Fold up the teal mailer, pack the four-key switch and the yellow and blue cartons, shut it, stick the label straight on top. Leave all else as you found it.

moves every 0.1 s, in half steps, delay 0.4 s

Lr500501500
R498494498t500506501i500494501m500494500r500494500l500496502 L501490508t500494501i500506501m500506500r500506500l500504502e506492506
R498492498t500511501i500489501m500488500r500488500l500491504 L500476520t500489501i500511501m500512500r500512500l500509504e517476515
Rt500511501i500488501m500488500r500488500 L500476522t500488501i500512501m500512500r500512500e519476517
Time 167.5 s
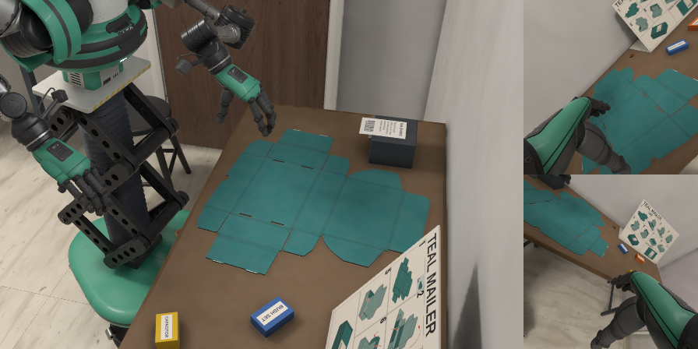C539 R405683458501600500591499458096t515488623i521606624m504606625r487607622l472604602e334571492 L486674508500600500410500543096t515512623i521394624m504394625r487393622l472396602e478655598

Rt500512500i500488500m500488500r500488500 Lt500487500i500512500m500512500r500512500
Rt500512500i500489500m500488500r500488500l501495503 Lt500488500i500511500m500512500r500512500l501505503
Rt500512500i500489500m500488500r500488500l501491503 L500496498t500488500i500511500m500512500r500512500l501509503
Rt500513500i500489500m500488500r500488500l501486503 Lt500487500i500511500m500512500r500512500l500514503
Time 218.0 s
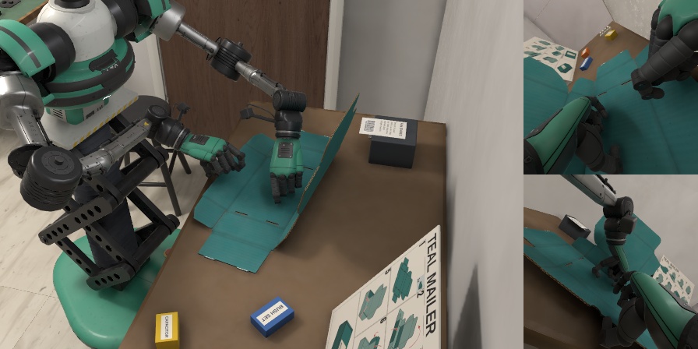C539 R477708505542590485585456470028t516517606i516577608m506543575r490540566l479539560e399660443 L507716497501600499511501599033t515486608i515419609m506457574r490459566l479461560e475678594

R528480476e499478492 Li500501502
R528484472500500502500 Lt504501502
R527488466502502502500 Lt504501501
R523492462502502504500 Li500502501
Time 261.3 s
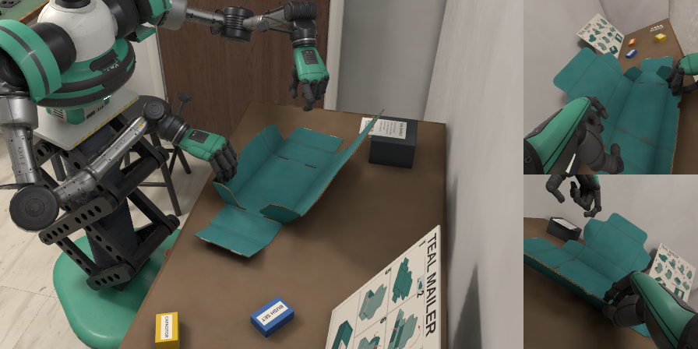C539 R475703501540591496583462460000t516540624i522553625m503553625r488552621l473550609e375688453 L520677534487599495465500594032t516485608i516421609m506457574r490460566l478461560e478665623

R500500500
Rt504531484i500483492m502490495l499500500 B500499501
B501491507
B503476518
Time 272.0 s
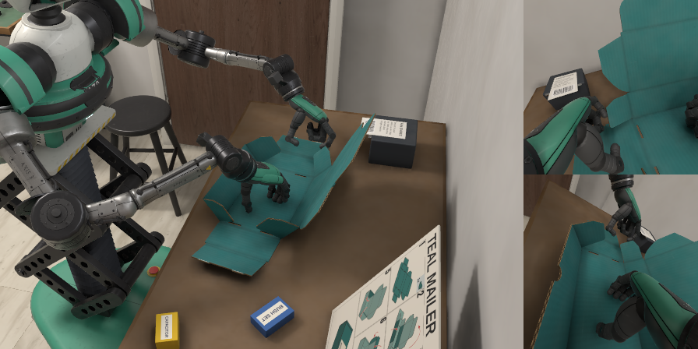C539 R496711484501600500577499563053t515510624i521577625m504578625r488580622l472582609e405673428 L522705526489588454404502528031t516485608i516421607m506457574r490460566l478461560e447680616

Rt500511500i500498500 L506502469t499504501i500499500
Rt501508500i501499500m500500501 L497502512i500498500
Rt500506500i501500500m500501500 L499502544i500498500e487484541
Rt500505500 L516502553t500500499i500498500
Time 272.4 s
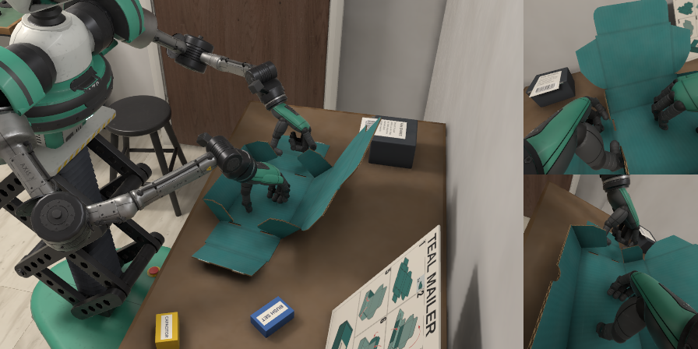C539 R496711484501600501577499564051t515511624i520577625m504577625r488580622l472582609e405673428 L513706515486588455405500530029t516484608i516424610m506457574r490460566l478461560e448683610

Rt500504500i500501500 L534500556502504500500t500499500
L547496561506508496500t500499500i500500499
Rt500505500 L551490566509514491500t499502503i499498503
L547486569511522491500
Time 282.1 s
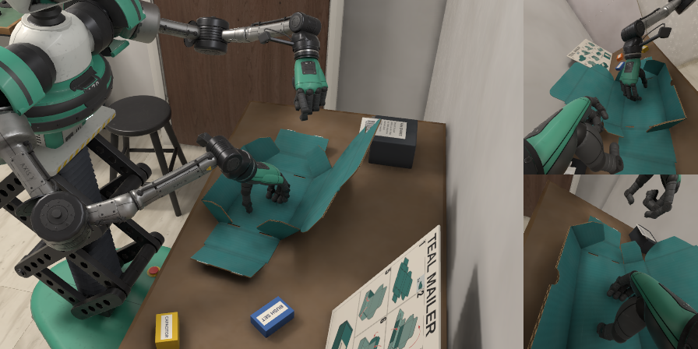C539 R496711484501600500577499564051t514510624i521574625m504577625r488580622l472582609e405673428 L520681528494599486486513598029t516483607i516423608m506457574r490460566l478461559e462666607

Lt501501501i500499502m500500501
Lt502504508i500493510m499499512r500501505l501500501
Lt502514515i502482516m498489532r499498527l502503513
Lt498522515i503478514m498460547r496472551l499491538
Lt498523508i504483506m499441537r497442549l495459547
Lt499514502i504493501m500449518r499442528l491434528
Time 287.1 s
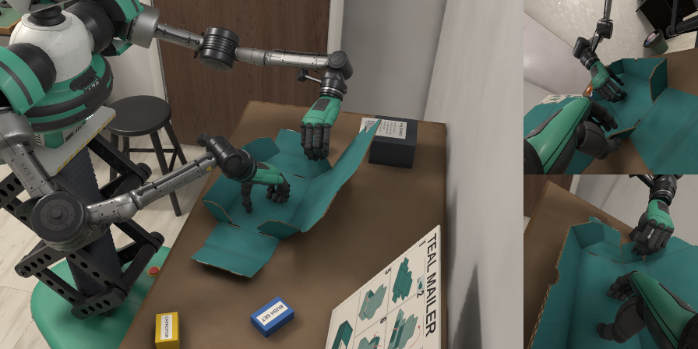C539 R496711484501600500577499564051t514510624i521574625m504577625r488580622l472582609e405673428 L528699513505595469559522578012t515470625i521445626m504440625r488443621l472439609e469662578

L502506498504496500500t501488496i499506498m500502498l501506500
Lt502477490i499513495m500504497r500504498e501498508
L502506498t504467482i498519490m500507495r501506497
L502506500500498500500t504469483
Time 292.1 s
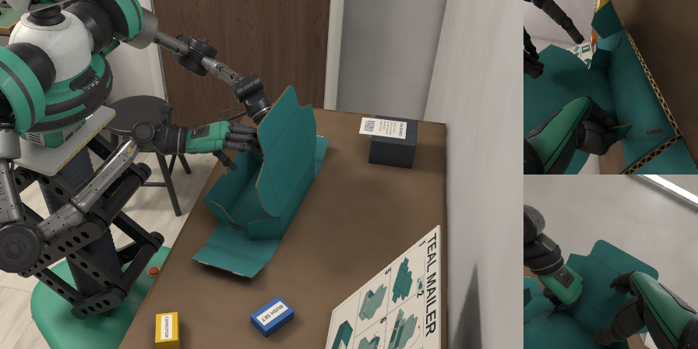C539 R492677486573568503568427491080t515501625i521595626m504597626r488598621l472598605e381695436 L516706510564577498502501600000t514462623i521451625m505449624r488448620l473451609e450682608

R583518463499498516500m499500500r499502500
R581532464501498516500
R572538468501498516500r499503500
R521516490500500506500
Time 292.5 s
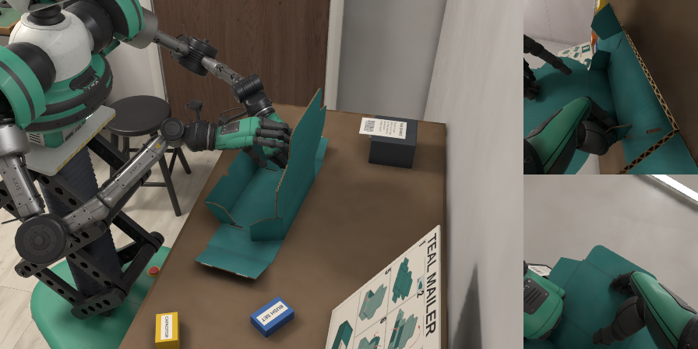C539 R509674479572570502569429490086t515496625i521597626m505597626r488596622l472598605e394689436 L516706509564576498502501600000t514462623i521450625m505449624r488448620l473451609e450682608

R465486513499500492500t500499500i500501500m500501500r499504500
R433474519499498490500e454518479
R427478512500494494500e449506466
R425486494498484502500
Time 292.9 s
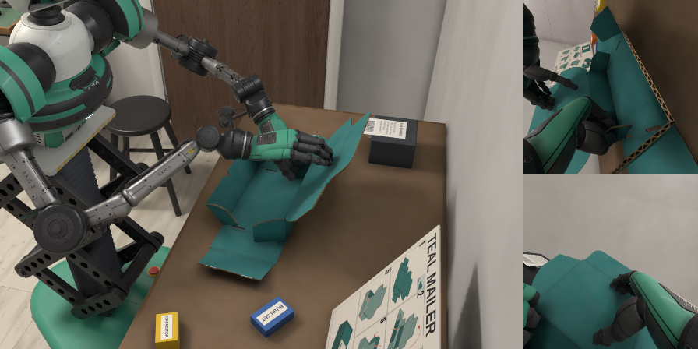C539 R523679473564577504577437491086t515496624i521597626m504597626r488597622l472598605e401685436 L516706509564576498502501600000t514461623i521450625m505449624r488448620l473451609e450682608

R424492476497476510500r500499500
R421498466497470516500r500498500
R419500462497468518500
R421500458496468520500
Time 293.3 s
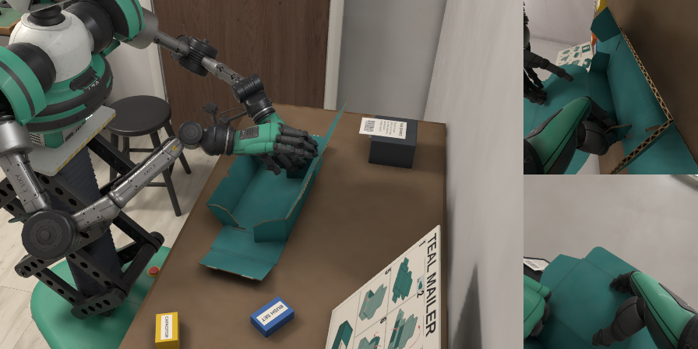C539 R509674476568573505573432494088t515495624i521598626m504598626r487601622l472598605e391686429 L516706509564577498502502600000t514461623i521450625m505449624r488448621l473451609e450682608

R425500460496466520500
R435502459495466518500
R444504454493468517500
R458504449491468515500
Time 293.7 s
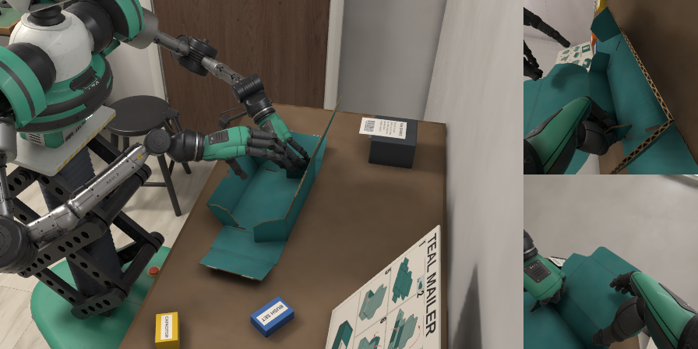C539 R491673470558579516579440512088t515495624i521598626m504598626r487599622l472598605e374670412 L516706509564577498502502600000t514461623i521450625m505449624r488448621l473451609e450682608

R470506446491466513500
R480506447491464513500
R486506447491464511500
R490508447489466509500
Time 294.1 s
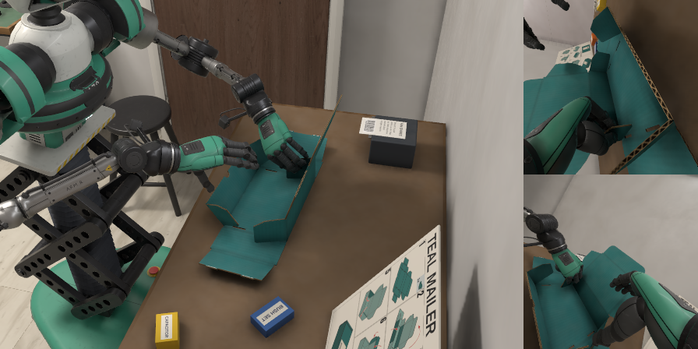C539 R477673461544587523580451534088t515495624i521598626m504598626r487599622l472598605e361652404 L516706509564576498502502600000t514461623i521450625m505449624r488448621l473451609e450682608

R494512448489466509500
R509516455489466509500
R523524462489466509500
R528538470491466509500
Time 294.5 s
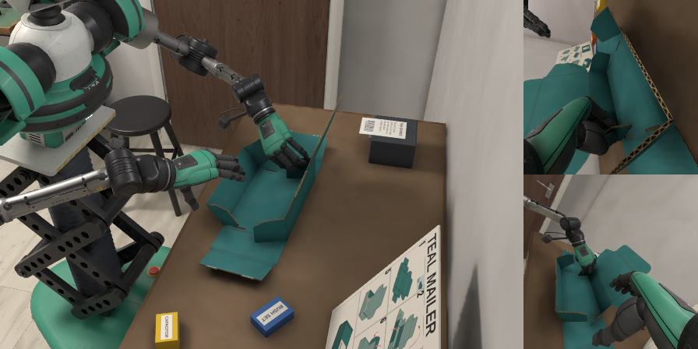C539 R472674450531592526572460556088t515495624i521598626m504598626r487599622l472598605e361651404 L516706509564577498502502600000t514461623i521450625m505449624r488448621l473451609e450682608

R524550476493468509500
R508564477496472504500
R494574480498474502500
R493552487498484500500
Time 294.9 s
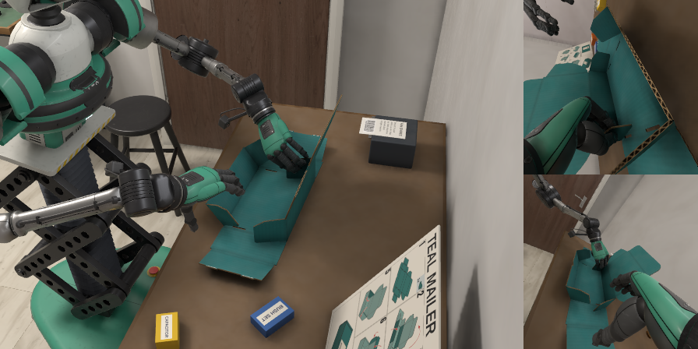C539 R473678441520595524557469576088t515495624i521598626m504598626r487599622l472598605e373657406 L516706509564576498502501600000t514461623i521450625m505449624r488448621l473451609e450682608

R500520496
hold
hold
R504502500
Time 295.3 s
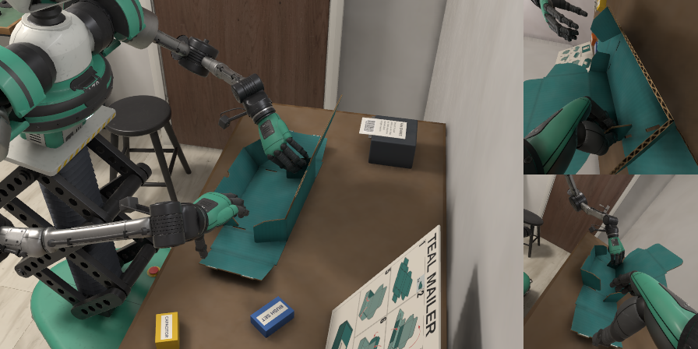C539 R473692436512596526541472587088t515495624i521598626m504598626r487599622l472598605e379662409 L516706509564576498502501600000t514461623i521450625m505449624r488448621l473451609e450682608

hold
hold
R504500500
hold
hold
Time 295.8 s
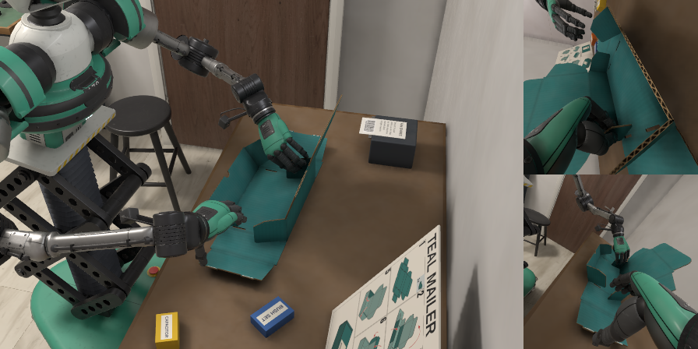C539 R473693436512596525540472587088t515495624i521598626m504598626r487599622l472598605e379662409 L516706509564577498502502600000t514461623i521450625m505449624r488448621l473451609e450682608

hold
R514524495502496500500
R521546492504494500500
R525558492504492500500e533516517
R526554494504492500500e533514517
R523542512
R519532535
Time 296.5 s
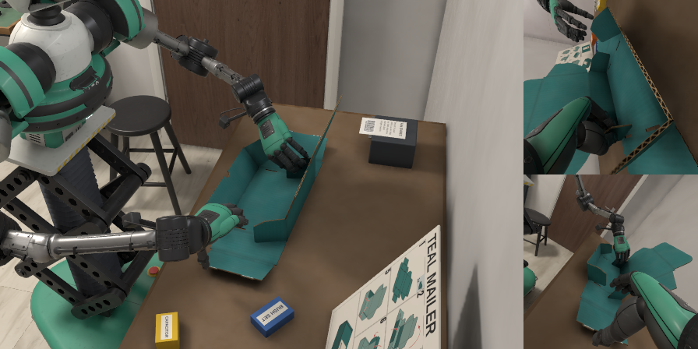C539 R475697435512596527538471588088t515495624i521598626m504598626r487599622l472598605e382664410 L516706509564577498502502600000t514461623i521450625m505449624r488448621l473451609e450682608

R517516541498500500500
R517508539496500500500
R517502537496500500500
R517502539496500502500t500505501
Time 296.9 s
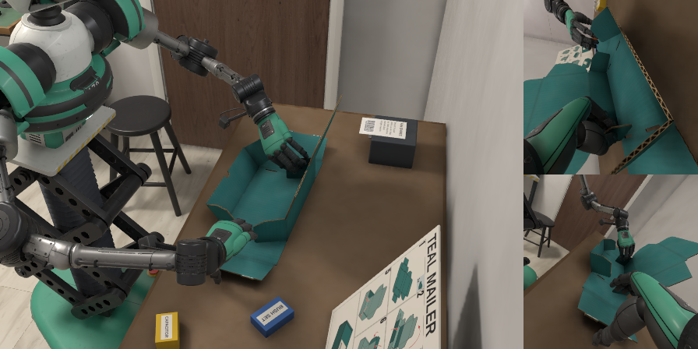C539 R479706438511595529535469588088t515495624i521598626m504598626r487599622l472598605e388667414 L516706509564577498502501600000t514461623i521450625m505449624r488448621l473451609e450682608

R517504543496500502500t500511503
R518504549496500502500t499514504
R520498549488498505500t499516504
R520486547479498508500t498520504
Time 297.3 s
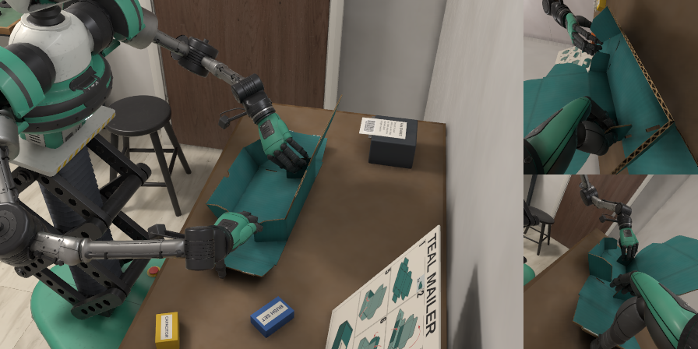C539 R481706444511596525536473589096t516485622i521598626m504598626r487599622l472598605e389667415 L516706510565576498501501600000t513462623i521450625m505449624r488448620l473451609e450682608

R519484545471498512500t499516504i500499500r500499499l500499501
R519486541471498512500t499517504i500497501m499500500r500501499l500496502e543472511
R519482537479500510500r500502499
R516478531488500505500
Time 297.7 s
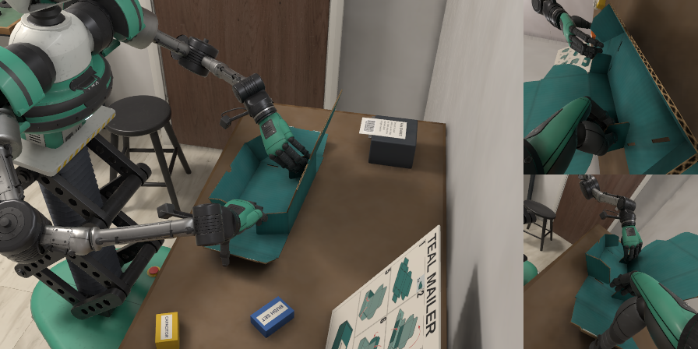C539 R484704451507599514537484592096t516485622i521598626m505597626r487593622l472598605e393666415 L517706510565576499500501600000t513462623i521449626m505451624r488451620l473451609e450682608

R517468535506498500500t499505501i500499500m499500500r500505500
R517460535519498492500t500502500
R515460535529500490500
R512466531533500487500t499497499i500503499m500503499r500507500l500505498
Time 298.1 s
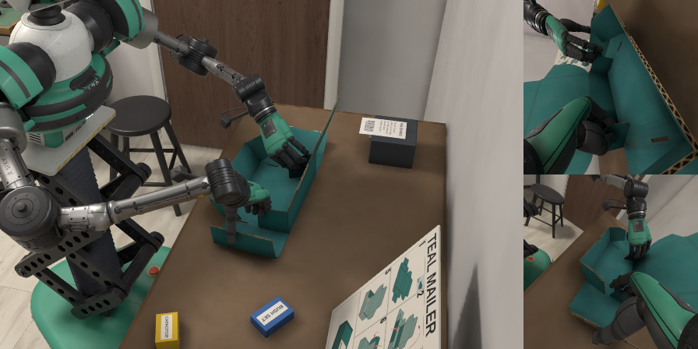C539 R486699457500600498537502593082t516499625i521596627m505595626r488587622l472594608e401661417 L517706511564576499500501600000t513462623i521449626m505451624r488451620l473451609e450682608

R515470535531500488500t499497499
R517478541527500490500
R520486549521500492500
R519496543516500495500t500503501
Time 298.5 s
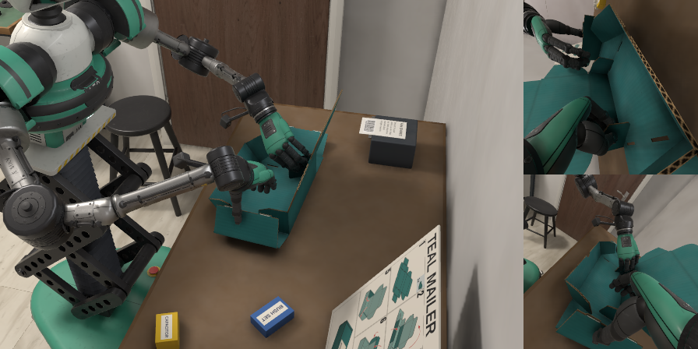C539 R489691465507599516536483592085t515496625i521596626m504596626r488594622l472595607e401662418 L517706511564577499500501600000t513462623i521448626m505451624r488451620l473451609e450682608

R504500502512500497500t500505501
R486506453510500497500t500506502e471502482
R479516429t500506501
R479524429t500505501
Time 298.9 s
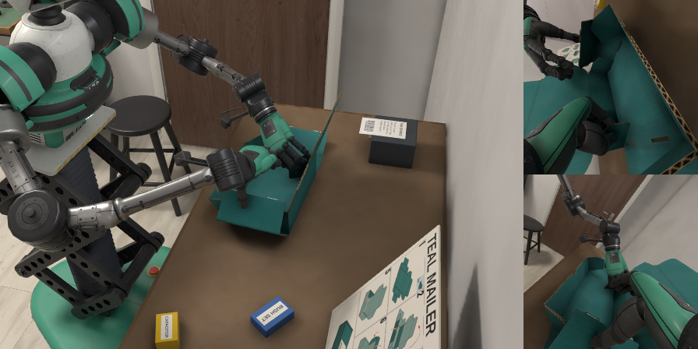C539 R493686475513594531535467588093t515491623i521598626m504599625r488599622l472598605e402666421 L517706511564577499500501600000t513462623i521448626m505451624r488451620l473451609e450681608

R479530435
R479526437m500499500r500499500l500499500
R477508438502504500500t500501500i500499500
R473486438506510500500
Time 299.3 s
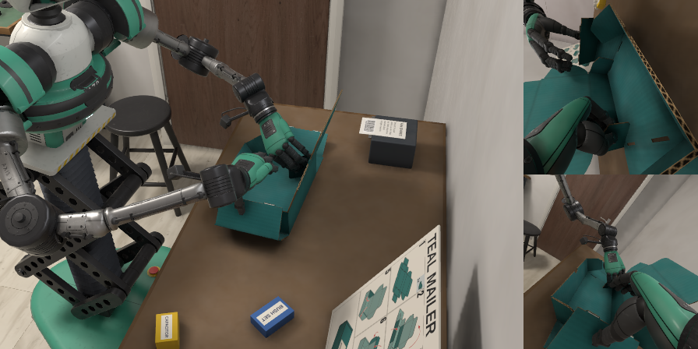C539 R489689464514593535534463586087t515496624i521598626m504599625r488599622l472598605e396667417 L517706511564576499500501600000t513462623i521448626m505451624r488451620l473451609e450681608

R467470438506516500500t500499500l499503499
R465464440506520500500e439476469
R464470447504524504500
R464482453505530508500
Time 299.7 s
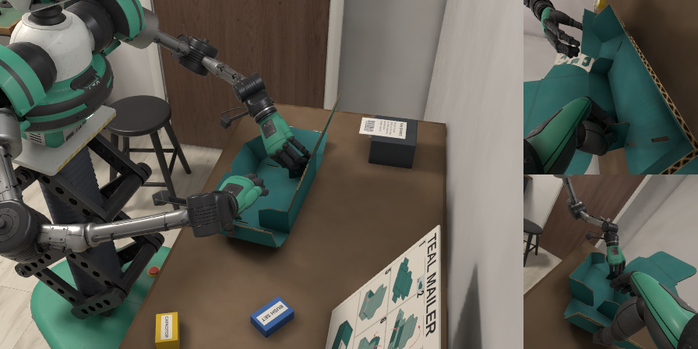C539 R483690451516592536537461584085t515498625i521597626m504598625r488598622l473594607e388666414 L517706511564577499500501600000t513462623i521448626m505451624r488451620l473451609e450681608

R463492457503534510500
R463496459503534510500
R463498461503534510500
R465500465503536510500
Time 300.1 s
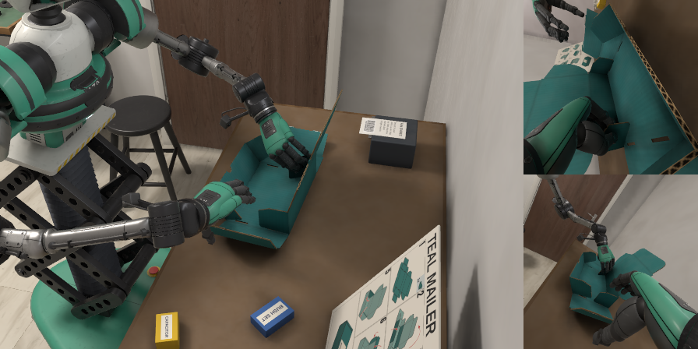C539 R475683440521591535552459575086t515496625i521597626m504598625r488598622l472598606e374661408 L517706511564577499500501600000t513462623i521448626m505451624r488451620l473451609e450681608

R468504470501536510500
R470508480503534510500
R477512488505534510500
R481516493505534510500
